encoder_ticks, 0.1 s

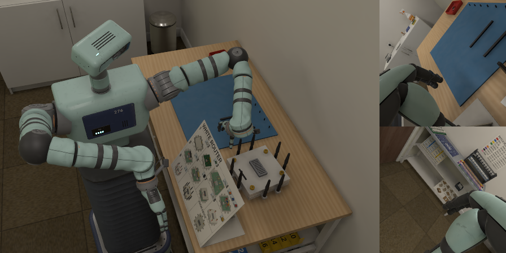R joints 124 32 -101 99 -120 77 -105, 477 41 349, 0 0 -100, 100 0 0, 81, tips 13 -10 103, 18 89 104, 3 90 105. L joints -32 102 20 123 158 -129 -112, 190 439 233, 0 -8 -100, 100 -8 0, 81, tips 13 11 103, 18 -89 104, 4 -89 105. Torso joints 322. Base. Camera 1029 -122 1405, -61 28 -74, 40 92 2
3456,2417,897,3175,681,2922,852,81,13,-10,103,18,89,104,3,90,105,1681,3212,2273,3444,3846,579,773,81,13,11,103,18,-89,104,4,-89,105,322,0,0,2048

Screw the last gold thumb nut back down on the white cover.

done
